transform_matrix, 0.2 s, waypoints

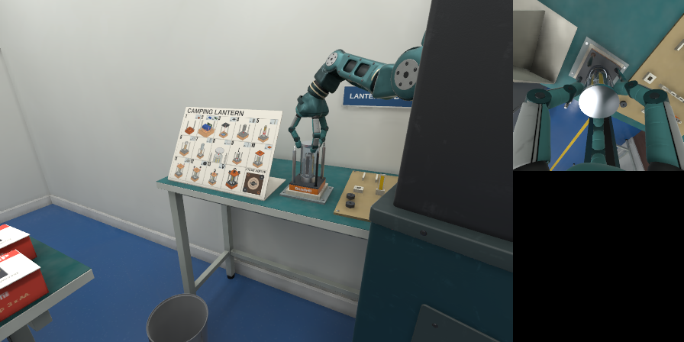R 268 469 159, 0 0 -100, 30 -95 0, 54, tips 0 -35 152, 31 18 152, -30 18 152. Base. Camera -408 41 370, 66 66 -35, 70 -72 -2
matrix: 0.953 0.304 0.002 0.268 0.304 -0.953 0.000 0.469 0.002 0.001 -1.000 0.159; gripper: 0.054; thumb: 0.000 -0.035 0.152; index: 0.031 0.018 0.152; middle: -0.030 0.018 0.152
base: 0.000 0.000 0.000

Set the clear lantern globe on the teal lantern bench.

matrix: 0.953 0.304 0.002 0.268 0.304 -0.953 -0.002 0.469 0.002 0.003 -1.000 0.196; gripper: 0.039; thumb: 0.000 -0.026 0.150; index: 0.019 0.010 0.148; middle: -0.018 0.010 0.148
